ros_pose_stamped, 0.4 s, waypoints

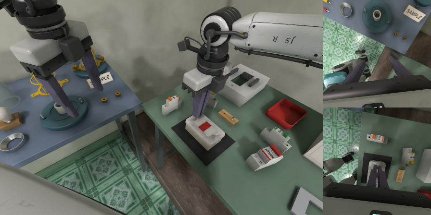R 481 31 80, 0 0 -100, 84 -54 0, 5. L 339 310 178, 1 -1 -100, 100 0 1, 90. Base. Head 21 48. Camera 144 28 456, 63 24 -74, 35 -94 0
right_pose: {position: {x: 0.4814, y: 0.0306, z: 0.0803}, orientation: {x: 0.878, y: 0.479, z: 0.001, w: 0.001}}
right_gripper: {position: 0.0052}
left_pose: {position: {x: 0.3394, y: 0.3104, z: 0.1778}, orientation: {x: 0.707, y: 0.707, z: 0.000, w: 0.004}}
left_gripper: {position: 0.0897}
base: {forward: 0.0000, left: 0.0000, turn_left: 0.000}
head: {pan: 0.359, tilt: 0.838}

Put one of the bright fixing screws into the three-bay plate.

right_pose: {position: {x: 0.4814, y: 0.0306, z: 0.0723}, orientation: {x: 0.880, y: 0.475, z: 0.001, w: -0.001}}
right_gripper: {position: 0.0000}
left_pose: {position: {x: 0.3401, y: 0.3097, z: 0.1785}, orientation: {x: 0.707, y: 0.707, z: 0.000, w: 0.004}}
